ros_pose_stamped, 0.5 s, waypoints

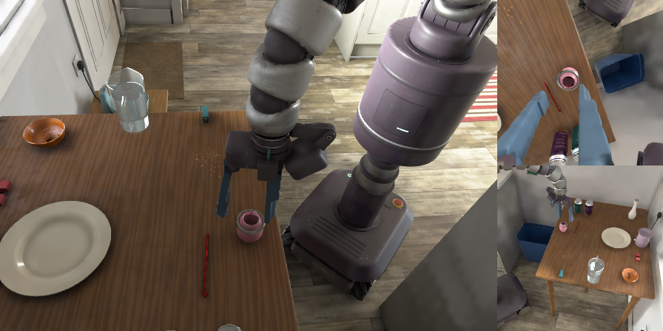R 664 -75 117, 5 10 -99, -54 84 6, 74. Camera 1015 120 702, -55 -38 -75, -63 78 6
pose: {position: {x: 0.6638, y: -0.0747, z: 0.1167}, orientation: {x: -0.280, y: 0.958, z: 0.041, w: 0.036}}
gripper: {position: 0.0742}

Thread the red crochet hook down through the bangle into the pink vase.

pose: {position: {x: 0.7247, y: -0.1339, z: 0.0951}, orientation: {x: -0.319, y: 0.947, z: 0.024, w: 0.040}}
